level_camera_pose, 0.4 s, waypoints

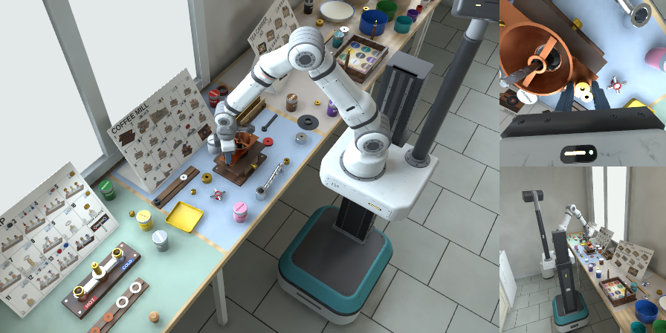R -82 1288 1068, -1 100 0, 17 1 -99, 31. Base. Camera 1410, 0 78 62, 100 0 0
R479822517499600500517501401031 B500500500

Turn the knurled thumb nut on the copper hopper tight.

R479821517500600500574500433031
